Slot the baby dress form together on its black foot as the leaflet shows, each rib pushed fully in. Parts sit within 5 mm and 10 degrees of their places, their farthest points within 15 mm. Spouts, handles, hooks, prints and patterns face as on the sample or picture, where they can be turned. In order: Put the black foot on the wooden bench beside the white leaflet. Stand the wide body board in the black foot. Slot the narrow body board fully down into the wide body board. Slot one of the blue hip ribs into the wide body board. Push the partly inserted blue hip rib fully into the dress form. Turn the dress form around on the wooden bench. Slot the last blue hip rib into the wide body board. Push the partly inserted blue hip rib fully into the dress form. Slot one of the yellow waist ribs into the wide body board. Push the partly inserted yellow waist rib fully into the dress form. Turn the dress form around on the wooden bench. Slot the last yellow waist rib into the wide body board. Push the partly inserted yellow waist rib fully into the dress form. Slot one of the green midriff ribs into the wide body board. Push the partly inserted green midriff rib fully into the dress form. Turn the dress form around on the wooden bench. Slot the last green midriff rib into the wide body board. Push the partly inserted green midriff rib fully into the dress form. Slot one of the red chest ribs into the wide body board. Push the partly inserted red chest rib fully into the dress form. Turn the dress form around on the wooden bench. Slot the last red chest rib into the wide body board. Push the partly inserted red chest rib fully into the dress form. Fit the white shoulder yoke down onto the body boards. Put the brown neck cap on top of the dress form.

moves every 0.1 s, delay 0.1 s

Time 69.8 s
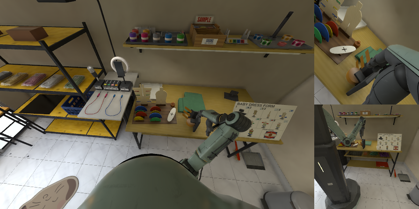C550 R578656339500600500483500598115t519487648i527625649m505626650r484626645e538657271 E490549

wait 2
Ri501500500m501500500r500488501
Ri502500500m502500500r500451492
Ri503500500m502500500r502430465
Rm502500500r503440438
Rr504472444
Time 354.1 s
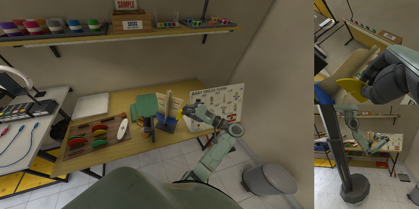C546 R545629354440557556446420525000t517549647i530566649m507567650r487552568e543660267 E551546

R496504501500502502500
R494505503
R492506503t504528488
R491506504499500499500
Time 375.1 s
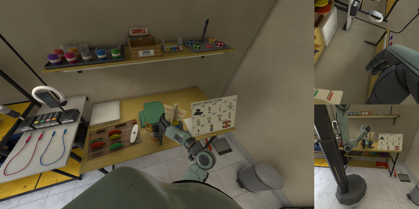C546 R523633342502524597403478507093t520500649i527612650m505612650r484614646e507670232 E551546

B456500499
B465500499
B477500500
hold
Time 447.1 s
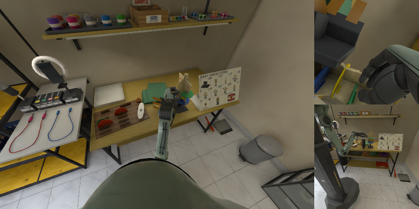C548 R540629389579528555444494583013t519540648i531573650m508572650r486548580e503666269 E489548

Rt497451500i501557493m500544499r498511531
Rt498434487i500568481m498563488r497554554
Rt501438474i497554477m497562479r495596538
Rt501462478i495528483r498588513
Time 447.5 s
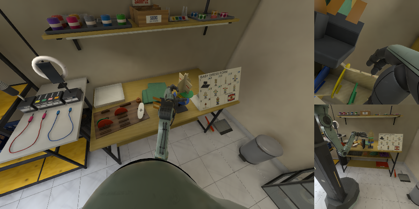C548 R540629389579528555444494583115t518474640i531643635m507634641r481597636e503666269 E489548

Rt502483487i496512491r502556489
Rm499509493r502520491
Rt501497496r502510494
Rt500499498
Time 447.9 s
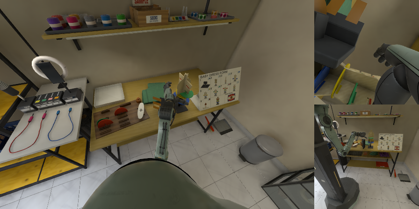C548 R540629389579528555444494583115t520457627i527655626m505655628r483653624e503666269 E489548

hold
hold
R508502506t500504503i500496504m500496504r500497504
R516505512t500507506i500493507m500493507r500493507
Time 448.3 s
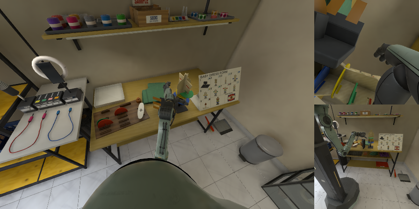C548 R542629391579528555444494583115t519458627i527653628m505654629r484655625e504665270 E489548

R521506514t500510509i500490509m500490509r500490509
R521507514499500499500t500511509i500489509m500489509r500489509
R519506514t500511508i500489509m500489509r500489509
R516505511t500509506i500489508m500489508r500489509
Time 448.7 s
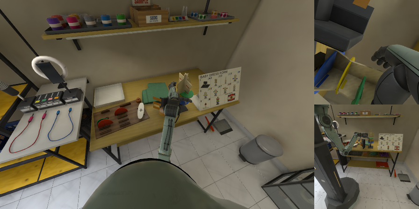C548 R551632397579528555444495583115t519471638i527640640m505641641r484641636e507664274 E489548

R509503505500498500500i500489508m500489508r500489508
R501500499501497501500t500503502i500489507m500488507r500489507
Rt500502501i500489506m500488505r500489505
R499499499t500503502i500488504m500489503r500489503
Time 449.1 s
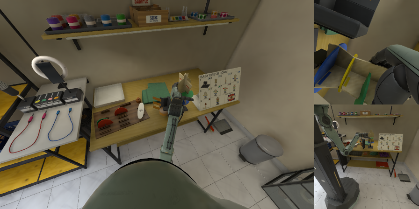C548 R552632398577528557442494581115t519476642i527629647m505628648r484629644e508664274 E489548

R499500501500499500500t500506503i500498500m500489501r500489501
R499500502t500509505m500490501r500489500
R499499502500499500500t500510505m500490500r500489500
R498499502500498500500t500503501i500503499m500490500r499489500
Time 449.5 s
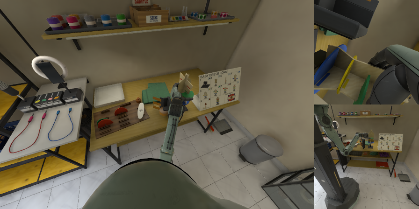C548 R551632398577528558441494581115t519482646i527627648m505615650r484615645e508664274 E489548

R498500502501498501500t500498498i500502499m500490500r499501500
R499501503501498501500t500506502i500501500m500500501r500504500
R499500502501497501500t500520506i500494502m499500500
R499500501501497500500t501535508i500486504m500497500
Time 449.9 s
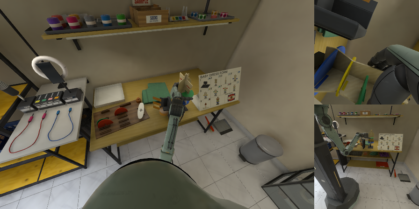C548 R551632399575528560439493579115t518484646i527627648m505611650r484616645e508664274 E489548

R499500502501497500500t502540506i500481504m500490499r500497501
R499500503500497501500t502529503m500488499r500493501
R500500503500497501500t501525500i499484504m500481498r500494501
R500500502500496501500t500519498i499487502m500482497r500496500
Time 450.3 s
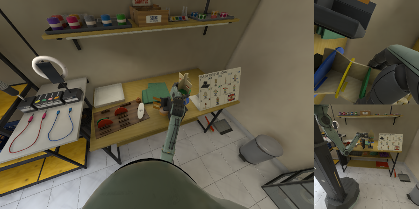C548 R550632400572528563436492576076t520512652i527612652m505605650r484610646e509663274 E489548

Ri500487502m501485498r500497500
R501500501501498500500i500487501r500497500
R501500501501498500500t500522498i500489500m501487498r500496500
Rr500496500
